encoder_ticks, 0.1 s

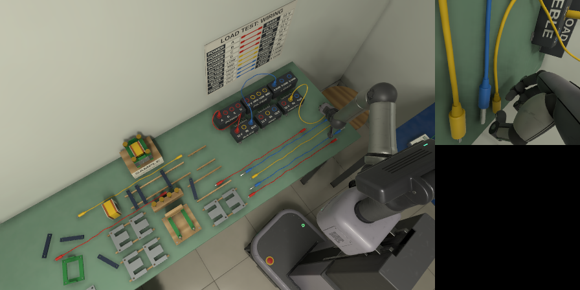R joints 122 44 -15 108 9 46 -79, 390 -489 16, -10 -72 -68, 99 2 -17, 11, tips 15 23 90, 15 56 91, 5 37 62, -8 34 55. Torso joints 796. Base. Camera 224 442 1329, 28 -28 -92, -68 -73 1
3437,2550,1872,3274,2150,2567,1144,11,15,23,90,15,56,91,5,37,62,-8,34,55,796,0,0,2048

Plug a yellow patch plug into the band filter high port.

3403,2547,1892,3248,2160,2557,1142,11,15,23,90,15,56,91,5,37,63,-8,34,55,796,0,0,2048
